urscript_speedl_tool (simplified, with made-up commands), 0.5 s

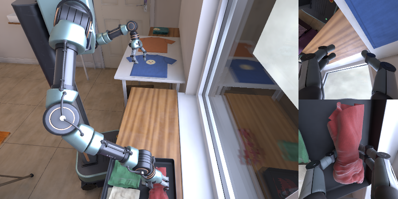R 48 813 320, 29 96 1, 95 -29 -8, 44, tips 0 -32 146, 12 30 147, -12 30 147. L -59 604 1119, 22 92 -33, 72 7 69, 65, tips 0 42 145, 12 -40 146, -12 -40 146. Base. Camera 846, 1 66 75, 100 -1 0

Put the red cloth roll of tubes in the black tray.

right: speedl(in_tool([0.000, -0.006, 0.009, 0.46, 0.01, 0.01]), a=5)
right: rq_move(195)
right: set_thumb([0.000, 0.000, 0.000])
right: set_index([0.000, 0.000, 0.000])
right: set_middle([0.000, 0.000, 0.000])
left: speedl(in_tool([0.000, 0.000, 0.000, 0.00, 0.00, 0.00]), a=5)
left: rq_move(124)
left: set_thumb([0.000, 0.000, 0.000])
left: set_index([0.000, 0.000, 0.000])
left: set_middle([0.000, 0.000, 0.000])
set_base([0.000, 0.000, 0.000])
